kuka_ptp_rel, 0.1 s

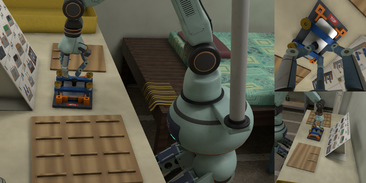R joints 9 11 107 2 51 -10, 429 -65 93, 1 0 -100, 100 1 1, 33, tips 0 -25 147, 21 12 146, -21 13 146. Torso joints 152. Base. Camera 607 1414 837, -25 -85 -47, -97 23 11

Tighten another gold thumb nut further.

PTP_REL {A1 0.82, A2 -1.01, A3 1.63, A4 0.18, A5 -0.58, A6 -12.08}
GRIP(33.3)
